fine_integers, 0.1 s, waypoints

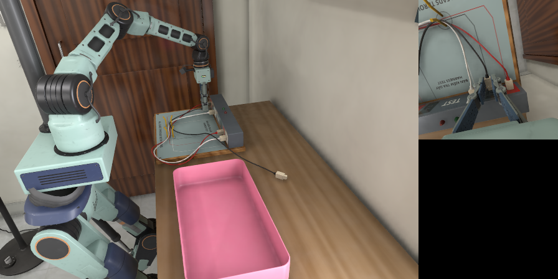R 450 461 64, 0 0 -100, 0 100 0, 17. Base. Camera 293 -805 621, 11 86 -50, 98 -17 -7
44997,46074,6430,-23,31399,-27,1678,0,0,0

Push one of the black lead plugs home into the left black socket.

45960,46165,6558,-30,31395,-31,909,-1,51,2
